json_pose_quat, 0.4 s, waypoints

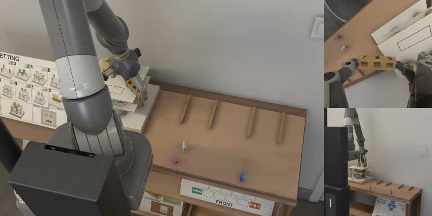R 477 75 271, 11 -9 -99, 62 78 0, 90, tips 0 -60 176, 30 105 172, 0 53 178, -30 94 177. Camera -404 -336 1302, 60 21 -77, 25 -97 -7
{"arm": {"position": [0.477, 0.075, 0.271], "rotation": [0.069, 0.330, 0.941, -0.025], "gripper": 0.090, "thumb": [0.000, -0.060, 0.176], "index": [0.030, 0.105, 0.172], "middle": [0.000, 0.053, 0.178], "ring": [-0.030, 0.094, 0.177]}}

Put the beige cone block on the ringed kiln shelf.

{"arm": {"position": [0.498, 0.159, 0.291], "rotation": [0.070, 0.116, 0.991, -0.008], "gripper": 0.075, "thumb": [0.000, -0.042, 0.175], "index": [0.030, 0.108, 0.170], "middle": [0.000, 0.028, 0.175]}}
